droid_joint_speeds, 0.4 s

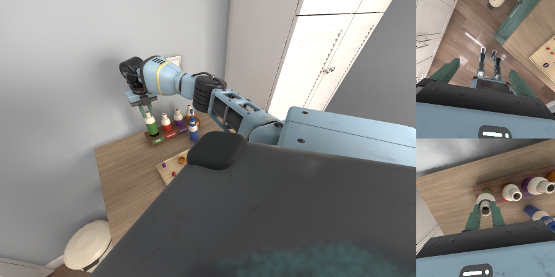R joints 101 40 -76 50 -105 91 33, 634 -440 1049, 12 -7 -99, -41 -91 1, 23. L joints 125 32 -68 110 120 -113 87, 341 132 1274, 0 0 -100, 0 -100 0, 110. Torso joints 490. Base. Head -60 42. Camera 92 -73 1420, 37 -64 -67, -87 -50 0

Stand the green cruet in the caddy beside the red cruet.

[-0.12, 0.01, -0.01, 0.02, -0.01, -0.12, 0.02, 1.00, 0.00, 0.00, 0.00, 0.00, 0.00, 0.00, 0.00, 0.00, 0.000, 0.000, 0.000, 0.000, 0.00, 0.00]
